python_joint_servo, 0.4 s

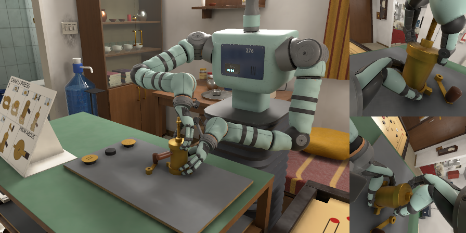R joints 66 36 -65 108 59 -78 40, 487 -1 112, 35 -19 -92, 47 88 0, 59, tips 13 4 105, 20 76 105, 5 76 105. L joints 17 8 -46 101 -20 -77 153, 484 4 29, 66 -54 -51, -64 -77 -1, 60, tips 13 -1 106, 21 -71 106, 6 -76 106. Torso joints 285. Base. Camera 1152 536 494, -73 -61 -32, -64 77 -1
right.servo_j([1.159, 0.625, -1.141, 1.890, 1.036, -1.367, 0.700])
right.gripper.move(0.059)
right.move_thumb(0.013, 0.004, 0.105)
right.move_index(0.020, 0.076, 0.105)
right.move_middle(0.005, 0.076, 0.105)
left.servo_j([0.305, 0.136, -0.806, 1.759, -0.342, -1.345, 2.674])
left.gripper.move(0.060)
left.move_thumb(0.013, -0.001, 0.106)
left.move_index(0.021, -0.071, 0.106)
left.move_middle(0.006, -0.076, 0.106)
torso.move(0.285)
base.move(0.000, 0.000, 0.000)

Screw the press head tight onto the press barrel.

right.servo_j([1.171, 0.436, -1.134, 1.818, 1.051, -1.931, 1.375])
right.gripper.move(0.044)
right.move_thumb(0.014, 0.033, 0.101)
right.move_index(0.019, 0.061, 0.106)
right.move_middle(0.005, 0.059, 0.102)
left.servo_j([0.304, 0.133, -0.801, 1.759, -0.330, -1.345, 2.672])
left.gripper.move(0.045)
left.move_thumb(0.018, -0.034, 0.103)
left.move_index(0.016, -0.057, 0.105)
left.move_middle(0.007, -0.057, 0.103)
